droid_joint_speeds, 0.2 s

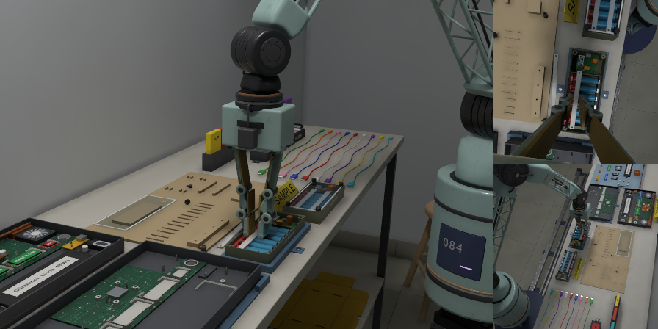R joints 9 33 113 0 35 143, 713 -114 869, 0 0 -100, -46 89 0, 17. Torso joints 15. Base. Camera 1403 696 1299, -61 -74 -28, -78 63 2

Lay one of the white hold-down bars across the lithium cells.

[0.00, -0.03, -0.01, 0.00, 0.04, 0.00, 0.86, 0.000, 0.000, 0.000, 0.00]
